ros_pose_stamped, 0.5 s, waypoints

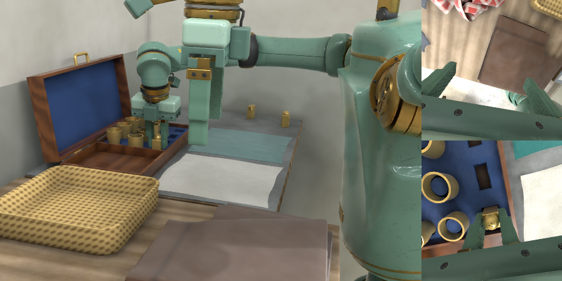R 595 -184 40, -2 -17 -98, -99 10 0, 23. L 396 385 259, 0 0 -100, 0 -100 0, 110. Base. Camera 317 954 411, 12 -95 -29, -99 -14 5
right_pose: {position: {x: 0.5955, y: -0.1843, z: 0.0405}, orientation: {x: 0.668, y: -0.739, z: 0.057, w: 0.066}}
right_gripper: {position: 0.0232}
left_pose: {position: {x: 0.3963, y: 0.3854, z: 0.2593}, orientation: {x: -1.000, y: 0.000, z: 0.000, w: 0.000}}
left_gripper: {position: 0.1100}
base: {forward: 0.0000, left: 0.0000, turn_left: 0.000}

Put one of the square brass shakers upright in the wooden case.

right_pose: {position: {x: 0.5953, y: -0.1835, z: 0.0398}, orientation: {x: 0.668, y: -0.739, z: 0.056, w: 0.068}}
right_gripper: {position: 0.0382}
left_pose: {position: {x: 0.3960, y: 0.3855, z: 0.2592}, orientation: {x: -1.000, y: 0.000, z: 0.000, w: 0.000}}
base: {forward: -0.0001, left: 0.0005, turn_left: 0.000}
